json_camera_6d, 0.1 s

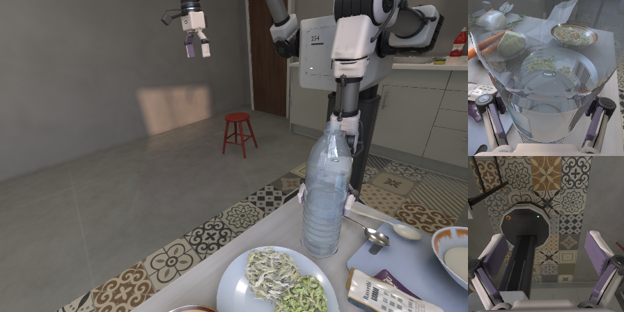R -126 -352 785, 10 88 46, -61 -31 72, 96. L 187 101 464, -49 65 -58, -84 -18 51, 79. Camera 469, -9 -88 -46
{"right": {"position": [-0.126, -0.352, 0.785], "rotation": [-0.783, 0.354, -0.512, -0.615, -0.314, 0.723], "gripper": 0.096}, "left": {"position": [0.187, 0.101, 0.464], "rotation": [-0.226, -0.740, -0.634, -0.844, -0.176, 0.507], "gripper": 0.079}}

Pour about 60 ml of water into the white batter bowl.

{"right": {"position": [-0.126, -0.352, 0.785], "rotation": [-0.783, 0.354, -0.512, -0.615, -0.314, 0.723], "gripper": 0.096}, "left": {"position": [0.187, 0.096, 0.461], "rotation": [-0.227, -0.739, -0.634, -0.844, -0.176, 0.507], "gripper": 0.070}}
